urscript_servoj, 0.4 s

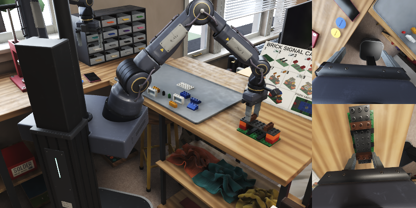R joints 44 34 -38 83 18 50 43, 226 -660 74, -1 -1 -100, -82 57 1, 46. L joints -20 17 -9 97 -18 71 19, 433 185 269, 0 0 -100, 0 -100 0, 110. Torso joints 528. Base. Camera -863 -585 700, 84 27 -48, 29 -96 -3
servoj([0.7617, 0.5910, -0.6582, 1.4522, 0.3077, 0.8721, 0.7487]) # right
rq_move(148) # right
servoj([-0.3515, 0.2960, -0.1501, 1.7010, -0.3167, 1.2386, 0.3240]) # left
rq_move(0) # left
set_torso([0.528])
set_base([0.000, 0.000, 0.0000])

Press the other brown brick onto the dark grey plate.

servoj([0.7545, 0.5791, -0.6636, 1.4519, 0.3006, 0.8838, 0.7534]) # right
rq_move(171) # right
servoj([-0.3514, 0.2962, -0.1502, 1.7019, -0.3168, 1.2376, 0.3242]) # left
set_base([0.000, 0.000, -0.0001])
